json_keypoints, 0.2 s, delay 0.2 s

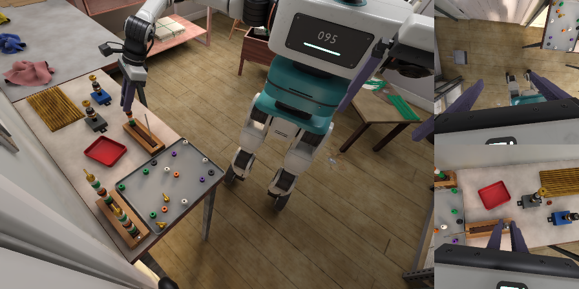R 447 -512 131, 33 -18 -93, -49 -87 0, 20. L 380 159 393, 0 0 -100, 0 -100 0, 128. Base. Camera 802 9 667, -56 -25 -79, -49 87 8
{"right": {"points": [407.5, -490.4, 242.4, 456.7, -494.8, 131.3, 437.2, -529.7, 131.2]}, "left": {"points": [380.0, 159.2, 513.4, 380.1, 85.2, 393.4, 379.9, 233.2, 393.4]}, "base": [0.0, 0.0, 0.000]}

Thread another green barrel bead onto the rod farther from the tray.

{"right": {"points": [403.0, -487.4, 245.4, 454.7, -487.2, 134.2, 429.9, -531.4, 134.1]}, "left": {"points": [379.8, 158.9, 513.5, 379.9, 84.9, 393.5, 379.7, 232.9, 393.4]}}
